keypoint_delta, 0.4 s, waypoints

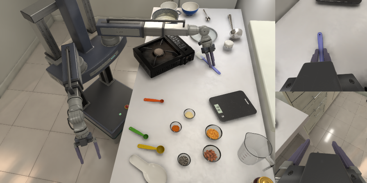R -334 1022 347, 16 79 -60, -96 0 -27, 80. L 416 1030 965, 27 82 -51, -89 0 -46, 17. Camera 1047, -7 80 60, 100 9 0

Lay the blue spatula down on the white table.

R500500500 L500500500479500490520500511
